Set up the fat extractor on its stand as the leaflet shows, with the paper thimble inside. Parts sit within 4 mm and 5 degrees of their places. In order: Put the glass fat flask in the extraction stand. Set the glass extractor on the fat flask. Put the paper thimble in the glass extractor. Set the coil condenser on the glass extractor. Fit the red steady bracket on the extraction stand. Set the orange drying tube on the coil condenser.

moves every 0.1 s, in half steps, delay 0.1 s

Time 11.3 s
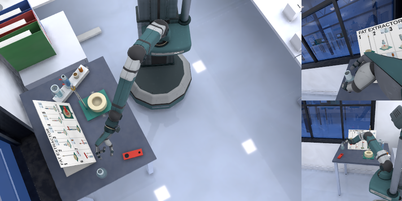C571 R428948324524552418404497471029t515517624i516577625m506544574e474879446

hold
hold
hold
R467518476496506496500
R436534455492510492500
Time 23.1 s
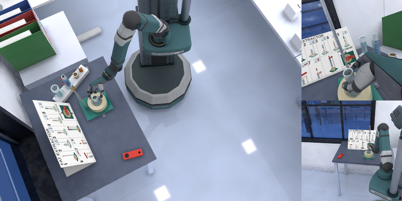C571 R407958415490555417401500512027t515517624i515576625m507544571e469852481

R503480514502500502500t500492500i500507500
R503464524506500506500
R495460522515496511500
R487464517523490517500
R480468511527488519500
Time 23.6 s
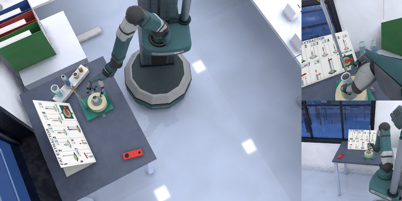C571 R406951419488560421401493510038t515510624i515583625m507544574e475847488

R476470509529488519500
R472470507529486519500
R470472505529486519500
R470474505529486519500
R470476503529486519500
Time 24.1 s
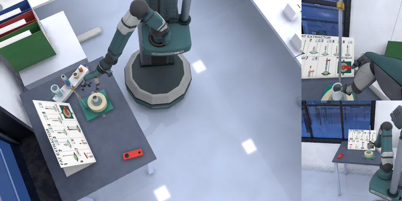C571 R399944422484577439404475493039t515510624i515583625m507544574e479844493

R470476501527486519500
R468478501527486519500
R468482501529484519500
R468484499529484519500
R468486497527484519500
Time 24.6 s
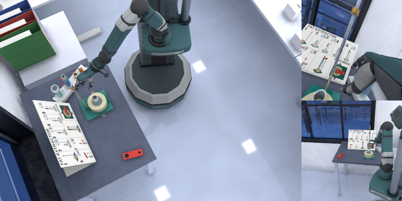C571 R390939423477588458412463471039t515510624i515583625m507544574e479844494

R468486497527484517500
R466488498529484517500
R466490498527484519500
R468492497527484519500
R468492497527484517500
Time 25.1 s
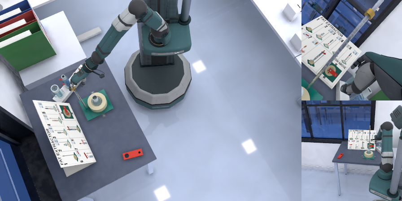C571 R381936423466592478425460447039t515510624i515583625m507544574e475846492

R466494498527484517500
R466496498529482517500
R466498498529482517500
R466500498527482517500
R466500498527482517500
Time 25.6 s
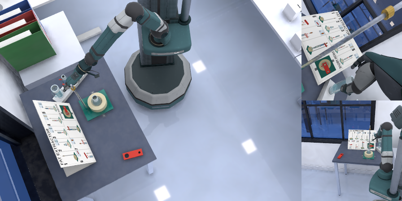C571 R371935423454589496442467426039t515510624i515583625m507544574e471849490

R468502499527482517500
R468504499527482517500
R466506500527482517500
R466506500527482519500
R468510501527482517500
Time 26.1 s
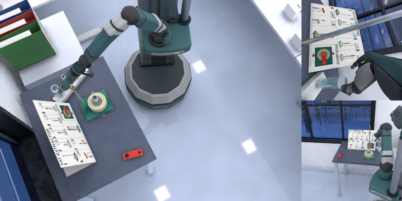C571 R361935423440579509460480410039t515510624i515583625m507544574e465853487

R468514501527482517500
R468520503525484517500
R472528505523486513500
R474534505519490511500
R476536505
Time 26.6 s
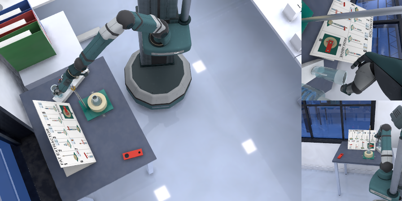C571 R352941424427566517477499403039t515510624i515583625m507544574e458858484

R480536505
R488520503
R496506500500500500500
hold
hold
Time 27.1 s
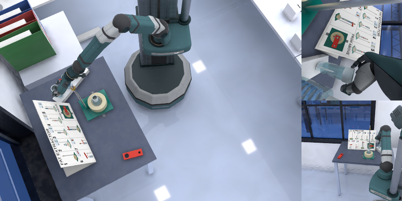C571 R349946425426565518476500403039t515510624i515583625m507544574e455861482

R500498498t500506500i500495500
R500496498
Ri500495500
Rt500504500i500495500
Ri500495500
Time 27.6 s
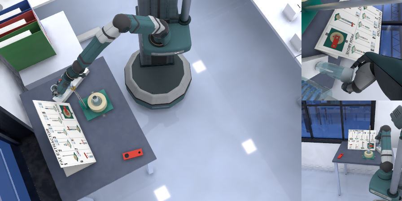C571 R349946425426565518476500403030t515516624i515577625m507544574e455861482

Rt500504500i500495500
Rt501504500i501495500
Rt501501500i501498500
Rt501505499i501495499m500500498
Rm500500497
Rt500506499i500494499m500500497
Rm500500497
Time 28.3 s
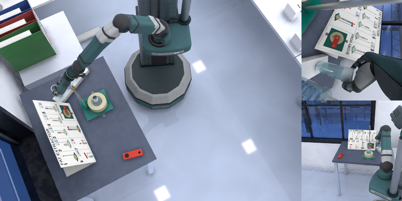C571 R349946425426565518476500403026t515518624i515573625m507544571e455861482

R500500500500500498500m500500497
R500498500498504492500m500500497
R498496498495508484500
R496496498493514476500
R496496500491518472500
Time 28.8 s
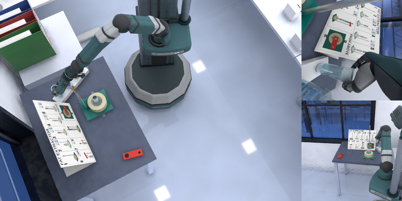C571 R348946425435574520471500404025t515518624i515573625m507544568e454862482

R496496500491520472500
R494496498489522472500
R494496498489522474500
R496496500487524477500
R496496500487526477500
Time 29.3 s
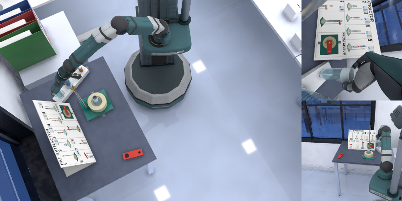C571 R348945425460589522451500413025t515518624i515573625m507544567e451865481

R494498500487526479500
R494498502485526481500
R496498502485528483500
R496498500485528483500
R496498500485528485500
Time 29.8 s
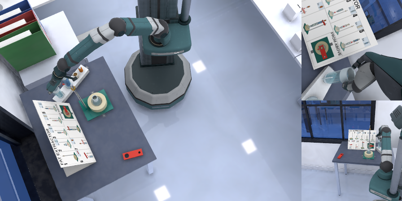C571 R348945425483597516431500428025t514518624i515573625m507544567e448868481

R496498502483528485500
R498498504483530487500
R498500504483530489500
R498500504481530489500
R498500504481530489500
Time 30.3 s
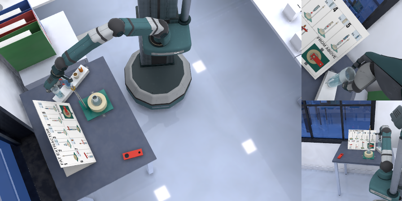C571 R348945425499600502413500450025t514518624i515573625m507544567e447869482

R498500504482528491500
R498500504482528493500
R498500504480528493500
R500500504480530493500
R500500504478530495500
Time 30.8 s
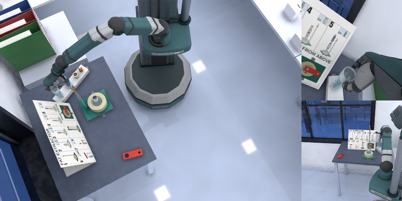C571 R347945425504598483403500476025t514518624i515573625m507544567e447868483

R500500504478528497500
R502502506478526497500
R502502506476526499500
R502500506474526499500
R502502504474526501500
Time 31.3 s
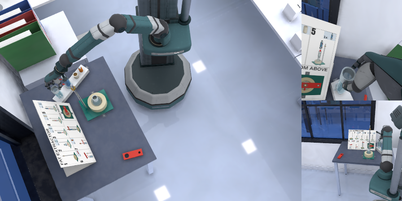C571 R348945426498591458400500505025t514518624i515573625m507544567e450864485

R502502504474524501500
R502502506474522503500
R502502504474520503500
R502502502480516503500
R502502502486510503500
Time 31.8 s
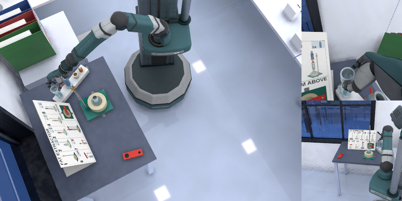C571 R348945426486579441403500523025t514518624i515573625m507544567e452862487

R502502502492506502500
hold
R500500500
hold
R500500500502498500500
R500500498508494500500
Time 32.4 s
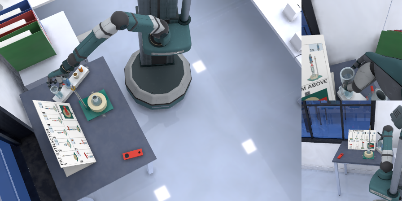C571 R348945426485578439403500524025t514518624i515573625m507544567e452861487

R498498498514490497500
R498498498518488497500
R498498496518486497500
R498498496516488497500
R498498498512490497500
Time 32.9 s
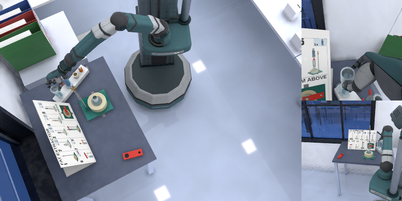C571 R347945426493587450401500513025t515518624i515573625m507544567e451863486

R500498500508494500500
hold
R502500498500500500500
hold
R500496500t501507499i501493499m500500499
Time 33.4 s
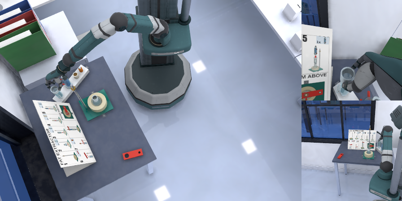C571 R348945426495588453401500510025t515518624i515573625m507544567e451863486

R500474500t501511499i501489498m500500498
R502446500t502513498i502487497m500500497
R514424497500498500500t502514498i502487497
R530416493500496500500i502486498m500501498
R556424491500494500500t501514498m500501498
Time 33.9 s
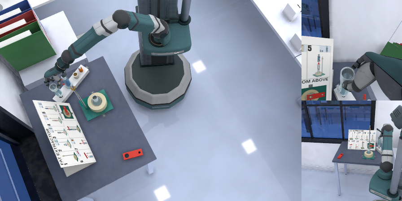C571 R352928425495588453400499508024t515519624i515572626m507545564e457857488

R576438496500494500500
R583446512500496498500
R581450528
R570456551500502498500
R557464571502506500500
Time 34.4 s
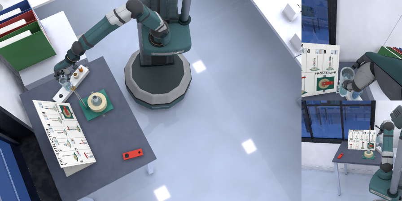C571 R371916431496588452400500507024t515519624i515572626m507545563e476845497

R540472586502510498500
R528476593500514498500
R521480599500516498500
R517484603502518498500
R515486603502518500500
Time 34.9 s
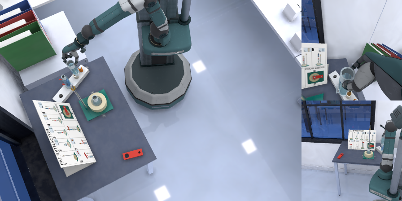C571 R380909459490588454402500522024t515519624i515572626m507545563e492839508

R517484603502518500500
R525482597502518498500
R530482587500516498500
R527482567500514500500
R522484549502510500500
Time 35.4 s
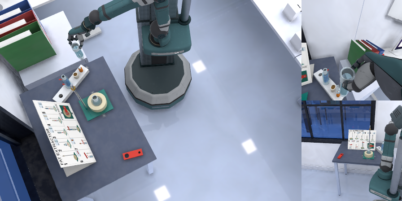C571 R386905478483588455406500535024t515519624i515572626m507545563e507838513

R511490528
hold
R498500504
hold
hold
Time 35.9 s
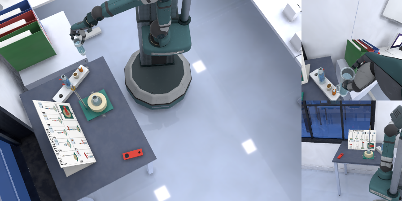C571 R388904482483588456407500537024t515519624i515572626m507545563e509838513

hold
B503500502
B512500509
B525500518
B538501527
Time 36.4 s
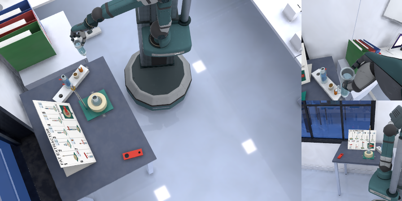C571 R389903474484588456406500534024t515519624i515572626m507545563e510838508

R502500496500500500500 B548502535
B556502540
B560502542
B562502544
B560502543
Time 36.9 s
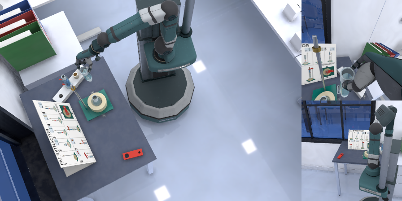C571 R403904427491588454402500519024t515519624i515572626m507545563e518838479

B556502540
B549502535
B539501527
B527501518
B514500510
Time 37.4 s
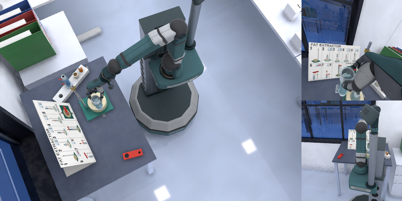C571 R420904390497588453400500507024t515519624i515572626m507545563e527838457

hold
hold
hold
hold
R489496523500506500500
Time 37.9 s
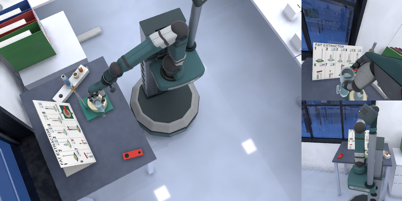C571 R420904391497588453400500508024t515519624i515572626m507545563e527838456

R476492547500512500500
R467490562500516500500
R463490568500518500500
R465492566500518500500
R469498560500516500500
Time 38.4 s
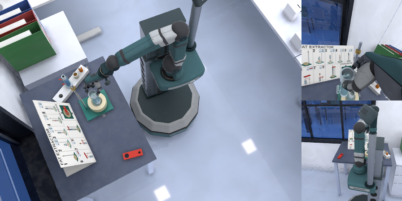C571 R412901405490588454402500521024t515519624i515572626m507545563e527838456

R474506551500512500500
R480512543502510500500
R486514533500508500500
R489516523
R493518516500502500500
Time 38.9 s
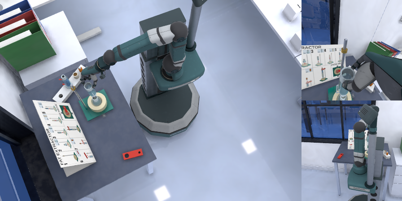C571 R407905415486588455405501530024t515519624i515572626m507545563e526838455

R496518510500502500500
R498518504
R500518502
hold
hold
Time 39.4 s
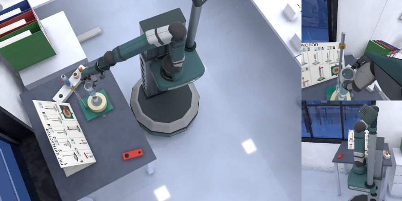C571 R406909416486588455405501531024t515519624i515572626m507545563e524838455

hold
R500502500
R500506498
R500510498
R500510498
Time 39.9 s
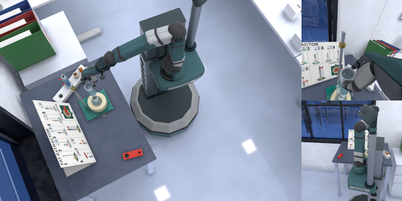C571 R407910416486588455405501531024t515519624i515572626m507545563e524838454

R500510500
R500510500
R500510498
R500510498500498502500
R500508498
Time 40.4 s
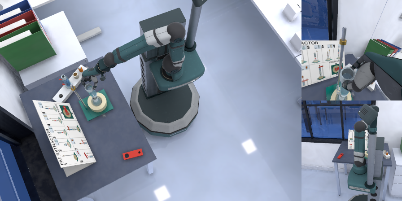C571 R406914415485588455405500530024t515519624i515572626m507545563e523838454

R502508500
R500510500
R500510500
R500510500
R500508500
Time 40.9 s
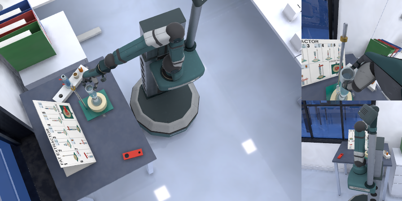C571 R406916415485588455405500530024t515519624i515572626m507545563e522838454

R500508500
R500510500
R500510500
R500510500
R502510502
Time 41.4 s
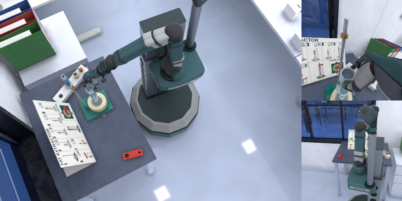C571 R406919415485588455405500530024t515519624i515572626m507545563e520838454

R502510502
R500510502
R500510502
R500508502502500498500
R500508502
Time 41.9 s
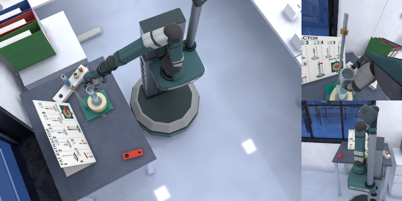C571 R407922416486588455405500530024t515519624i515572626m507545563e519838453

R500510500500500500500
R502510500
R502506500
hold
R498504500
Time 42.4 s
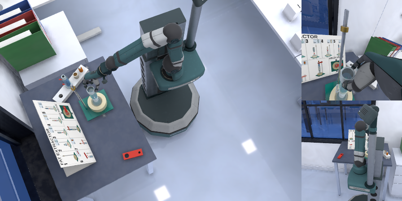C571 R407923416486588455405500530024t515519624i515572626m507545563e519838453

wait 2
R500504500t501507499i501493498
Rt499500500i500499500
R500502500t500498500i500502500
Rt500496500i500504500
Rt500491500i500512500m500499503
R500498500t500491500m500499507
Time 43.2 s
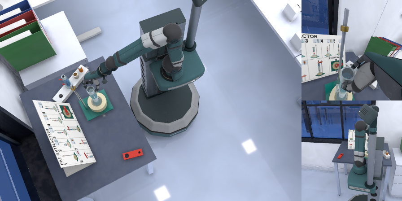C571 R407924416486588455405500530032t515514625i515577626m507545563e519838453

R502482506t500496500i500506500m500498507
R502466510500502500500t500501500m500500506
R502474508i500499500m500500505
hold
hold
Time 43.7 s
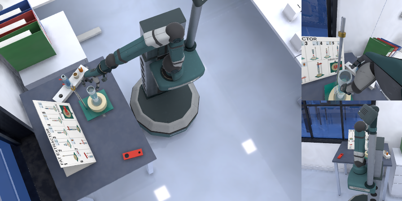C571 R407919417486588456405500531037t515511625i515583626m507543573e522838454

hold
R498482506498502500500t500504500i500497500
R494462510496506502500
R484454511494508502500i500496500
R476458509494508502500t500499500i500499500
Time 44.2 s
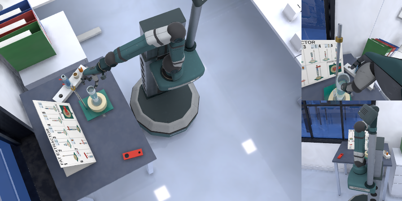C571 R406912419483587454406500535032t515514625i515580626m507543574e524838454

R474464507494508502500t500506499i500494499
R480472507496506502500t500503500i500497500
R490484504498504502500t500508499i500492499
R496496502t500499500i500501500
hold
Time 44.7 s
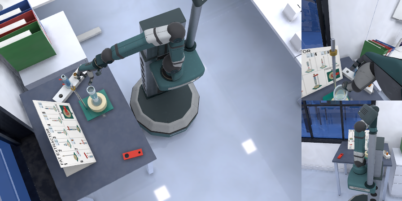C571 R401906420479585452408499539025t515519624i515574625m507543574e523838454

R500500500500500500500t500497500
R500500500
B492500500
B478500500
B464500499
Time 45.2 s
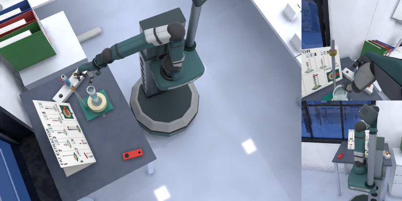C571 R399906426479585452408499539028t515517624i515577625m507543574e521838458

B453500499
B445500499
B442500499
B445500499
B452500500
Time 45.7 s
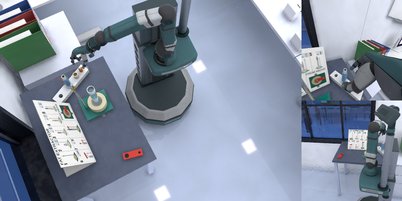C571 R389906451479585452408500539028t515517624i515577625m507543574e510838485

B463500500
B476500500
hold
hold
hold
